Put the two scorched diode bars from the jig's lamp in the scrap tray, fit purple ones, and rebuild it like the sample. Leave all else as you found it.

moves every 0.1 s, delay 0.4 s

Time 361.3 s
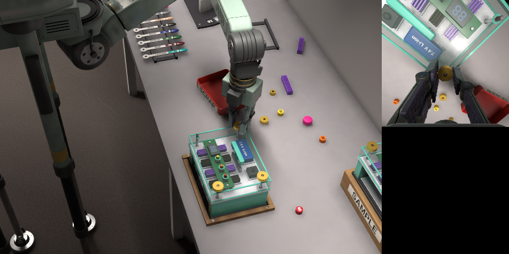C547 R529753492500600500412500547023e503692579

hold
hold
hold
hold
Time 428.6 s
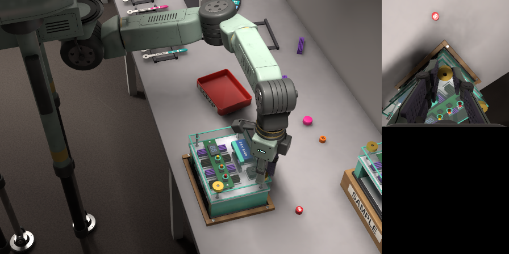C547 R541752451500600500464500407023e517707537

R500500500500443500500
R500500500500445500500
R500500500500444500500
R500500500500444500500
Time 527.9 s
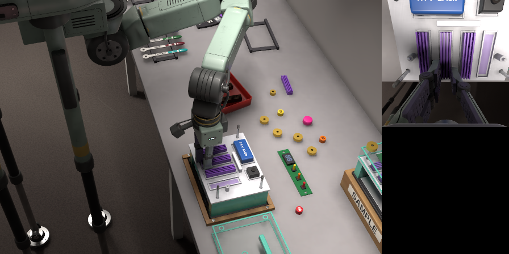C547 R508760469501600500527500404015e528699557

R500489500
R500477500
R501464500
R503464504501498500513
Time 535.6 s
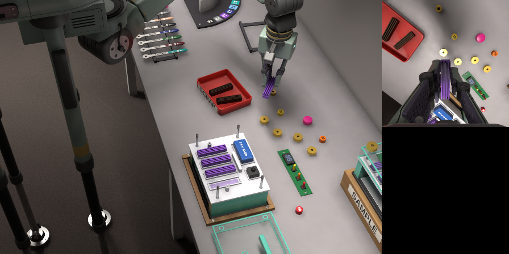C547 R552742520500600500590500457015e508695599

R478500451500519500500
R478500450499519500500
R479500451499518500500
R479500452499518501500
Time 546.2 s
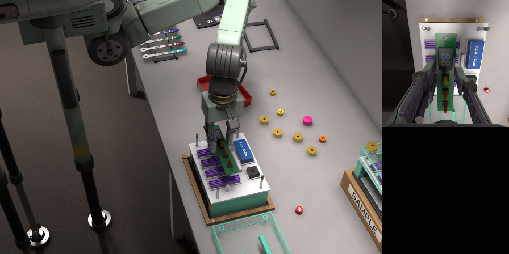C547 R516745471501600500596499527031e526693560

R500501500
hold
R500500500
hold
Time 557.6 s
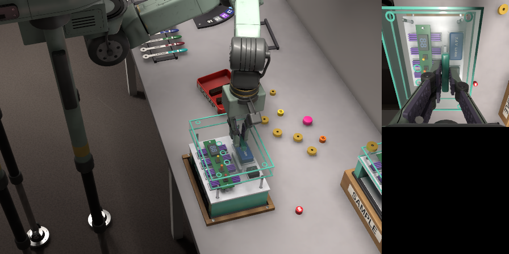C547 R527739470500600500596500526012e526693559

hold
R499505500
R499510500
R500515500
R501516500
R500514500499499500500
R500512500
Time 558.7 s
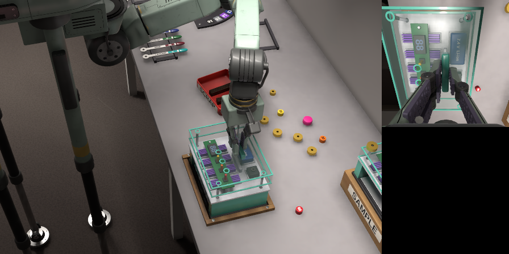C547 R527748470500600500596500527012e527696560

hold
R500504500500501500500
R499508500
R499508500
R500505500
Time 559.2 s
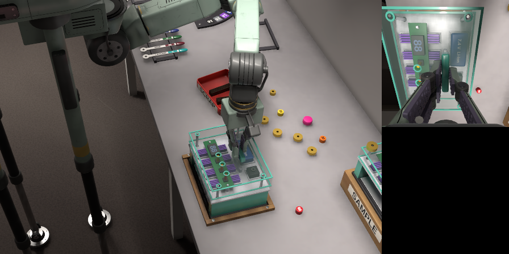C547 R527750470500600500596500527012e527697560

hold
hold
hold
hold
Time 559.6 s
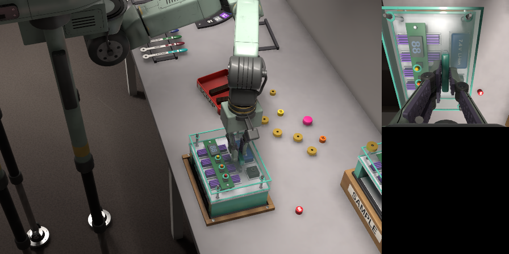C547 R527753470501600500596500526012e527698560

hold
hold
R500501500500500500513
hold
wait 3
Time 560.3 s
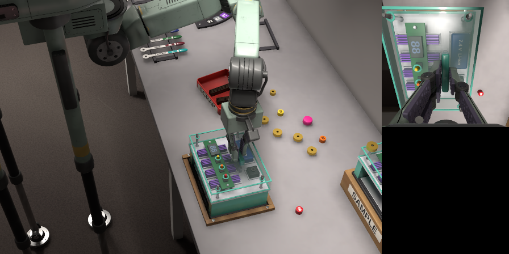C547 R527753470500600500596500526012e528699560

hold
R500496500500498500500
R500489500500493500500
R500483501500487500511
R502478504500483500500
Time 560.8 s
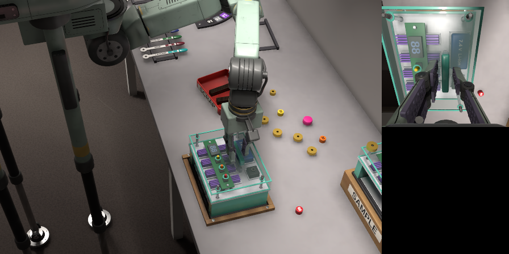C547 R527753470500600500596500526025e528699560

R506480513500481500500
R511488524500481500500
R516496535500481500500
R520499543500480500500
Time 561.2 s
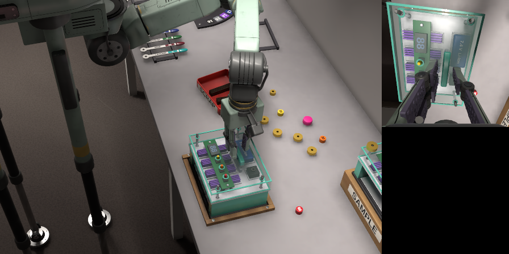C547 R527748470500600500592500539027e527696560

R522501548500480500500e486504541
R522502549500481500500
R522508547500481500500
R520517544501481500500
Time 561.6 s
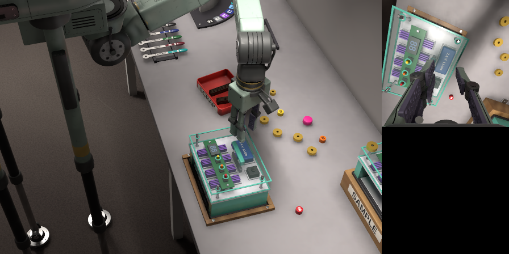C547 R533743482500600500577500564036e523692569

R519527541501481501500
R518533538501481500500
R516537533500480500500
R513539530500480500500
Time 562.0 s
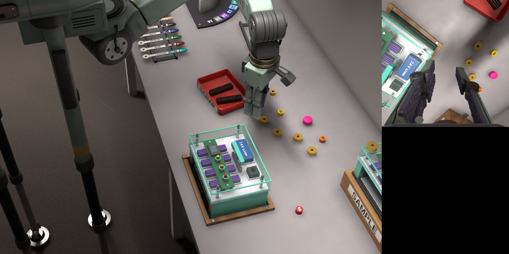C547 R542746502500600499556500583036e516693587

R509534522500483500500
R505525512501486499500
R502514504500491499500
R501505501500496500500
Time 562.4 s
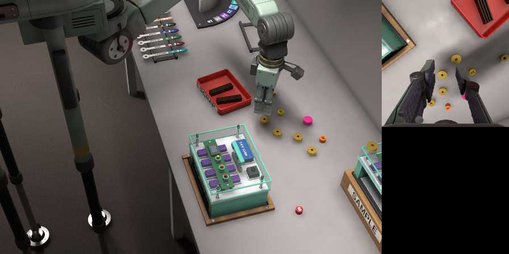C547 R549760518500600500529501596036e510699598

R500501501500499500500
R500500500
hold
R500503500
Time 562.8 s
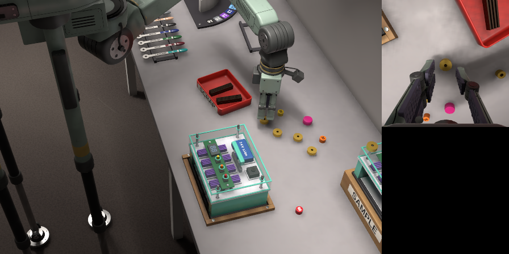C547 R551770523500600500511500599036e508703602

R500509500
R500515500
R500518500
R499517500
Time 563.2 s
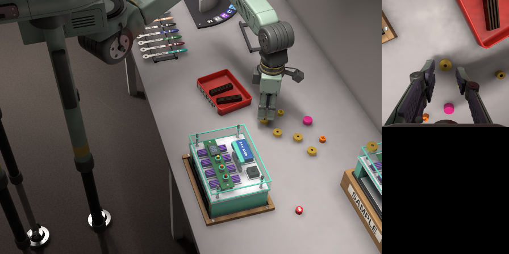C547 R551770523500600500511500599036e508703602

R499512500
R500506500
hold
hold
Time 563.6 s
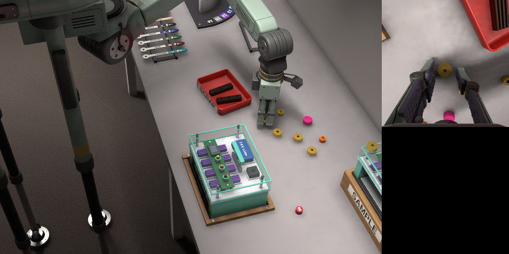C547 R551776523500600500511500599036e509706602

R500500500500500500482
hold
hold
hold
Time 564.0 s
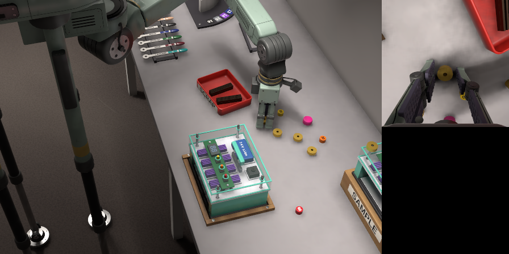C547 R551779523500600500511500599036e509707602

hold
hold
hold
R500500500500500500490
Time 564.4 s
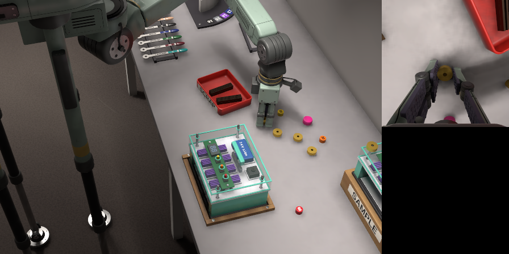C547 R551779523500600500511500599024e509707602

hold
hold
hold
hold
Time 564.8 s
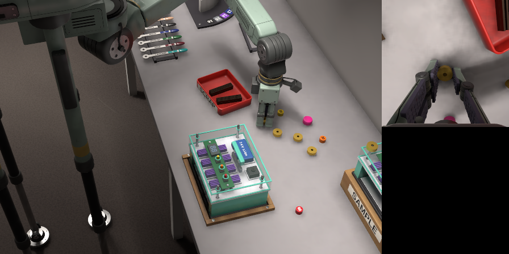C547 R551779523500600500511500599023e509707602

R500493500500497500500
R499485500500494500500
R496472497500491500500
R491462493500489500500
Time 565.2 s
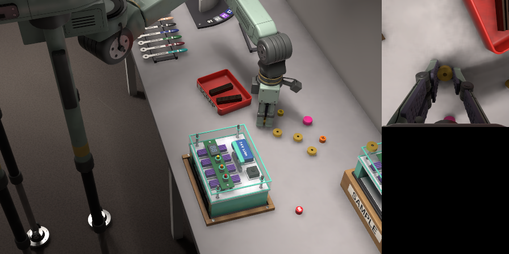C547 R551779523500600500511500599023e509707602

R484458487500488500500e497478494
R477458483500488500500
R473460479500488501500e502485490
R471463477500488501500e506492488
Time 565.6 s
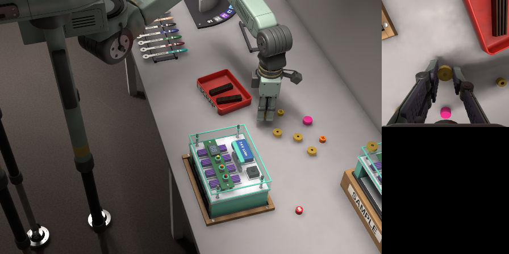C547 R550770522500600500501500600023e508703602

R470465476500488501500e505487486
R469468476500488501500e506487484
R465474473500488501500e510492481
R462482470500488501500e511492478
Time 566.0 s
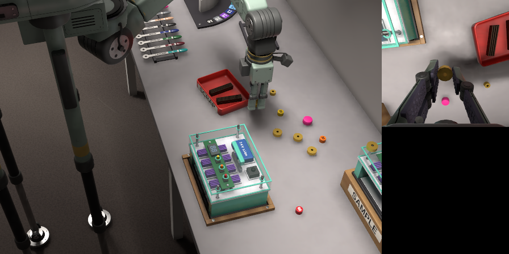C547 R540752514501600500483500599023e507694599

R460491468500488500500e515496474
R460497469500488500500e516498473
R460501469500488501500e519503469
R464501472500488501500e515499470
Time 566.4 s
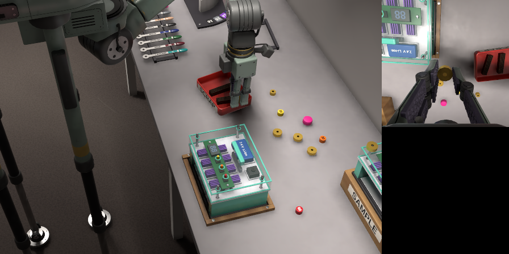C547 R526740503500600500465500594023e510690593

R474500479499490500500e508495478
R484500488499492500500e505499486
R492500495e504504493
hold
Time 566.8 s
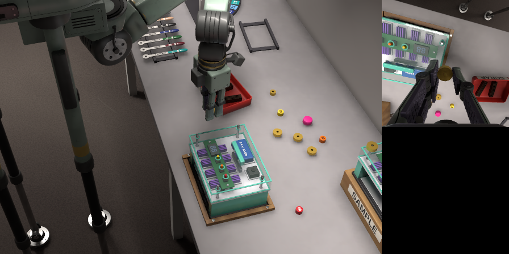C547 R509738490500600501449500586023e517688581

hold
hold
hold
hold
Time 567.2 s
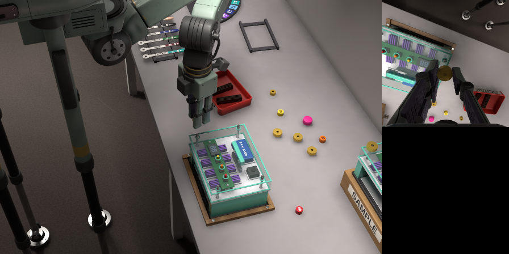C547 R502738485500600500442500581023e519688573

hold
R500506500
R500513499
R500519500
R500521500
R500519500
R500515500
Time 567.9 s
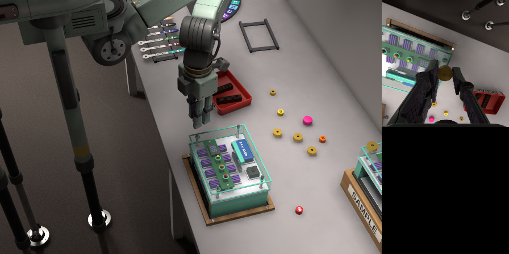C547 R503739485500600500442500581023e520688574

R500510500
R500506500
hold
hold
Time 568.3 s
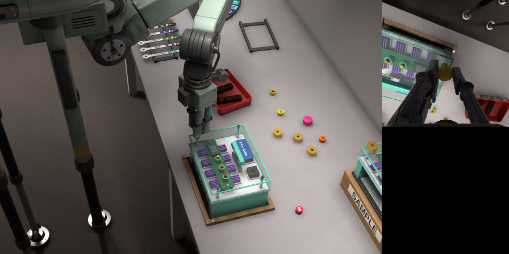C547 R503747485500600500442500581023e521691574

hold
R500502500
R500503500
R500503500
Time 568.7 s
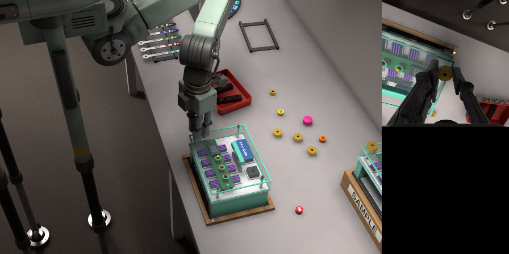C547 R503751485500600500442500581023e521692574

R500502500500503500500
R500502500500522500500e507515498
R500501500500543500500
R500501500500552500500
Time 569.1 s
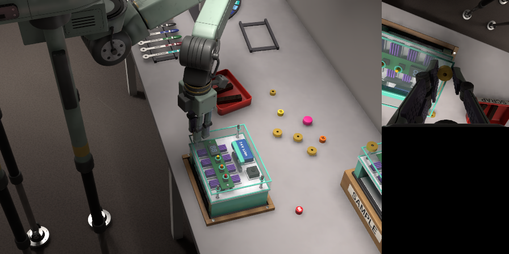C547 R503751485500600500442500581023e521692574

R500501500500553500500e509525495
R500501500500554500500
R500501500500555500500e503510497
R500501499500554500500
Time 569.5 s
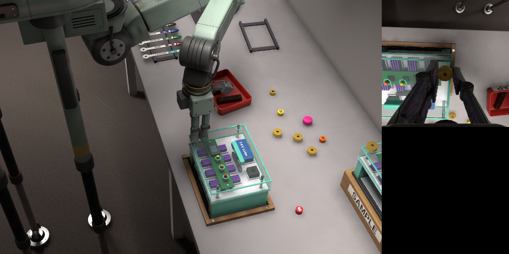C547 R503752485500600500480500598023e524697573

R500501499500555500500e500500499
R500501499500555500500e500500499
R500501499500555500500e499496502
R500501499500555500500e501502499
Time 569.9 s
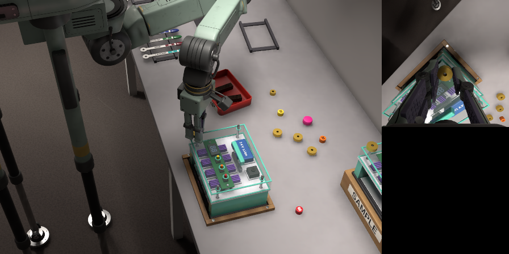C547 R503752485500600500556500583023e526705571

R500501499500555500500e501502500
R500501499500555500500e501503499
R500501499500553500500e500499500
R499501499500555500500e500499499
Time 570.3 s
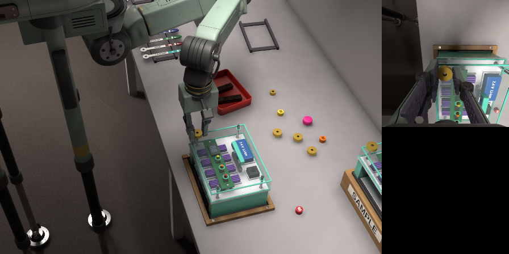C547 R503752485500600500599500517023e526705571

R499501499500554500500e499496498
R499501499500555500500e500499499
R499501499500555500500e500499500
R499501500500554500500e500500499
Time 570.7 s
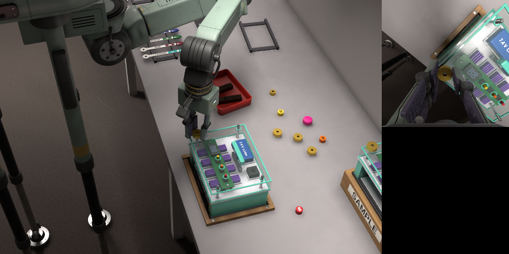C547 R503752485500600500581500441023e527706571

R499501500500555500500e502506499
R499501500500555500500e501503499
R499501500500554500500e500500500
R499501500500554500500e499497501
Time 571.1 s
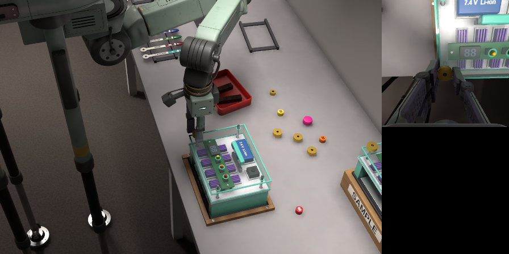C547 R503752485500600500514500401023e527705571

R499501500500554500500
R499501500500554500500e500500500
R500501500500550500500e500500500
R500501500500533500500
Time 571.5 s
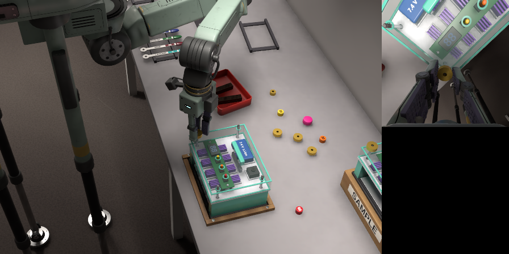C547 R503752485500600500438500422023e527706571

R500501500500512500500
hold
hold
R500501500500499500510
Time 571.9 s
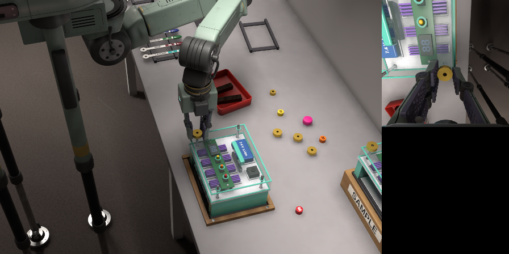C547 R502752485500600500401500485023e527706571

hold
hold
hold
R500499500500496500500
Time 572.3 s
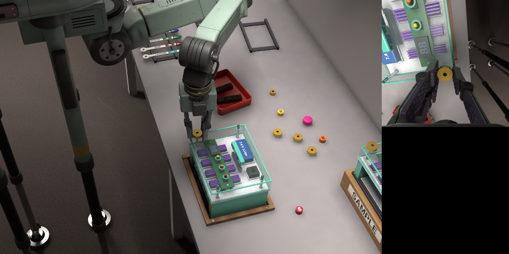C547 R502752485500600500401500490024e527707570

R500500500500478500500
R500500500500458500500
R500500500500448500500
R500500500500446500500e490473505
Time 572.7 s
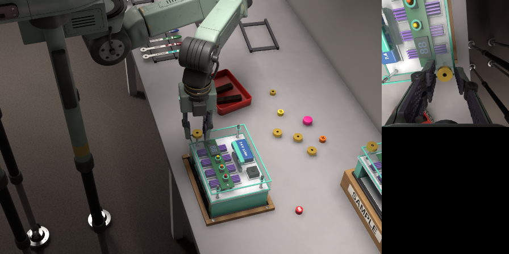C547 R502752485500600500401500489033e527707570

R500500500500445500500
R501499500500445500500e494486503
R501499499499446500500e497495502
R500500499499447500500e501503501
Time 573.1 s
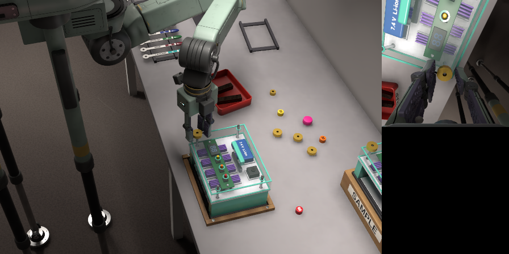C547 R502752485500600500425500434033e525701572

R500500500500446500500e499498501
R500500500500445500500e501502500
R501500501500445500500e500501501
R501500500500447500500e501502501
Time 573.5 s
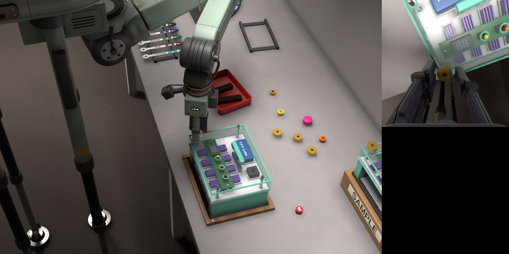C547 R503752485500600500496500400033e522694573

R500500500500446500500e499498501
R500500500500445500500e500500501
R500500501500446500500e499498501
R500500500500445500500e500499501
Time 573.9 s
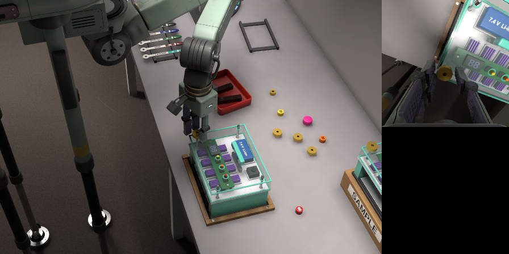C547 R503752485500600500569500428033e522694573

R500500500500445500500e501502500
R500500500500445500500e500500501
R500500501500445500500e499499501
R500500501500446500500e499499501
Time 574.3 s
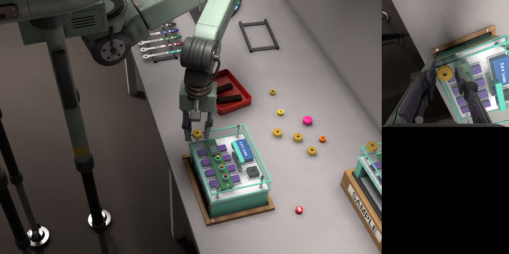C547 R503752485500600500600500499033e522694573

R500500500500446500500e501503499
R500500500500446500500e499497500
R499500500500446500500e500500499
R499500500500446500500e500500499
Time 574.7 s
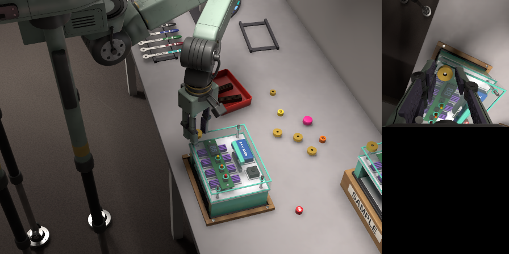C547 R503752485500600500569500572033e522694573

R500500500500445500500e501503499
R500499500500449500500e497494500
R500500500500468500500
R500500500
